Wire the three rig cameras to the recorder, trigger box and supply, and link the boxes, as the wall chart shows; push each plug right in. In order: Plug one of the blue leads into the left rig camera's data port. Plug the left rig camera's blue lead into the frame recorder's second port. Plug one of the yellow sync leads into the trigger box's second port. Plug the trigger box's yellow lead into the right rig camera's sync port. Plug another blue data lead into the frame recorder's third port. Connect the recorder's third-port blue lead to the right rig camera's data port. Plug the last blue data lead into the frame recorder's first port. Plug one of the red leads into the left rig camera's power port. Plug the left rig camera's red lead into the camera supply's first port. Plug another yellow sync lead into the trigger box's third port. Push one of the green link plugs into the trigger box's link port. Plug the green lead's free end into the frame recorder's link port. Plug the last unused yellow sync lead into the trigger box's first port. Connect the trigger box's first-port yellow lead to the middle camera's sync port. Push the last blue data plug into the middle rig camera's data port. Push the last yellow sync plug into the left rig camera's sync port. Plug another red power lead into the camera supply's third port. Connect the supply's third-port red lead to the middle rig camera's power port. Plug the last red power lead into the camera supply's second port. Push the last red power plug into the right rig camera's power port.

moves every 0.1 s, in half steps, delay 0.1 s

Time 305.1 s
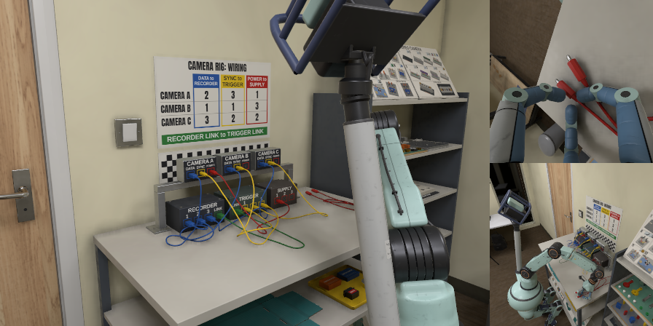C512 R630612563529583452457556571018t500482633i515508633m485509632e595530512

hold
Ri501502501
hold
hold
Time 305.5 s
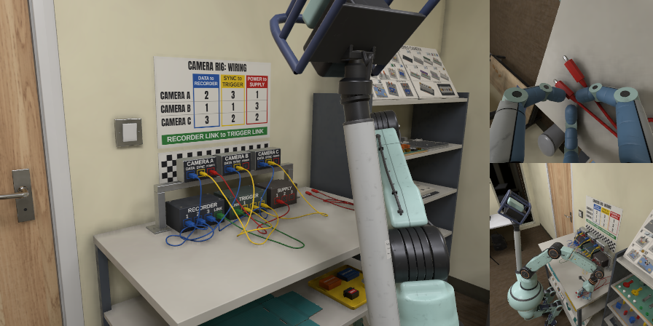C512 R630613563529583452457556571018t500482633i514507632m485508632e595530512

hold
Ri501503502m500500501
Rt500506499i496500501m504498500
Ri496499501
